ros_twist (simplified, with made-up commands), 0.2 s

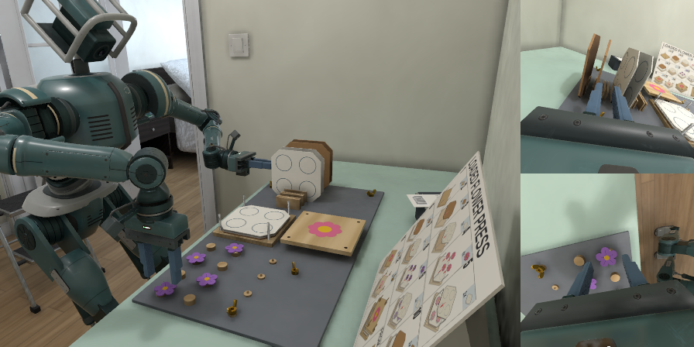R 508 -322 815, 0 -1 -100, -100 0 0, 53. L 476 259 843, 100 1 -2, 1 -100 10, 19. Base. Camera 959 -818 1232, -41 85 -33, 91 42 -4

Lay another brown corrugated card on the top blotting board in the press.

right_twist: {linear: {x: 0.000, y: 0.000, z: 0.000}, angular: {x: 0.00, y: 0.00, z: 0.00}}
right_gripper: {position: 0.053}
left_twist: {linear: {x: 0.014, y: 0.067, z: -0.001}, angular: {x: 0.41, y: -0.08, z: -0.07}}
left_gripper: {position: 0.019}
cmd_vel: {linear: {x: 0.000, y: 0.000}, angular: {z: 0.00}}
